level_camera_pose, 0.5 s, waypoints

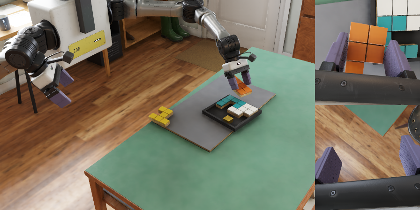R -309 570 923, 50 86 14, 10 10 -99, 94. L 313 801 1294, 27 83 -48, -87 0 -49, 58. Base. Camera 1692, -3 57 82, 100 5 0
R423642481550586514510510401094 L578700573527583452413500451058 B500500500

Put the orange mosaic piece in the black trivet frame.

L567697564496585448400500508048
